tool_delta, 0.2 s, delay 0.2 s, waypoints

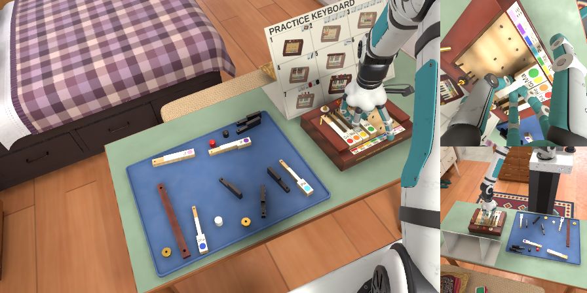R 301 738 666, 3 100 8, -91 6 -40, 13, tips 0 -16 147, 93 -30 143, 8 11 147, -8 11 147, -93 -31 143. Base. Camera 826, -10 77 63, 99 13 0

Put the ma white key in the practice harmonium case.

R500500501500501500498t500500500i500500500l499500500 B500500500
